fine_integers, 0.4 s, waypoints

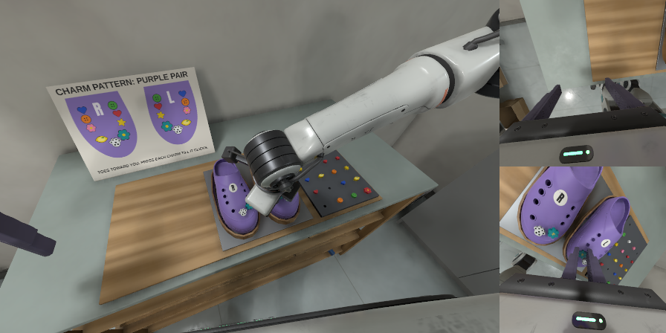R 397 -113 919, 34 -21 -92, 64 -66 39, 19. L 271 369 1022, 0 0 -100, 22 -98 0, 110. Base. Head -7 49. Camera 147 -9 1335, 65 -8 -76, -12 -99 0
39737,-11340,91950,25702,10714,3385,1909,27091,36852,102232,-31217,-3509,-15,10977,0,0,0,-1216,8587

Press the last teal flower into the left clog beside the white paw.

39777,-11479,91865,25734,10740,3285,3408,27017,36811,102243,-31276,-3550,9,10977,4,-2,1,-1226,8588
